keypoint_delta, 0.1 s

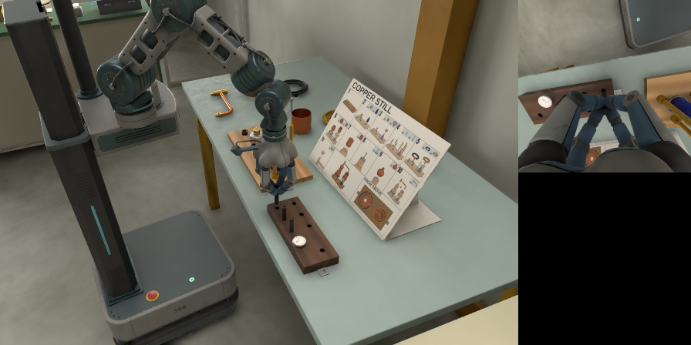R 15 714 883, 1 100 -1, 57 0 82, 5, tips 0 -12 157, 12 0 157, 0 12 157, -13 0 157. Base. Camera 1534, -3 60 80, 100 4 0

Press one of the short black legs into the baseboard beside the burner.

R489455523502500505497501497t500521487i469500478m500467476r532500477
